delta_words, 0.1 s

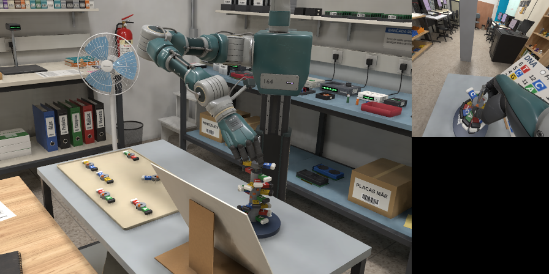R 141 415 1001, 40 91 12, 30 -1 -95, 13, tips 15 28 124, 15 66 125, 7 45 63, -10 43 56, -22 41 51. Base. Camera 1457, 1 33 94, 100 -2 0

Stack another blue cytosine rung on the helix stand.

R left 1 down 9 cw 1 close 13t500512497i501488497m500500500r500500500l501499500 B500500500
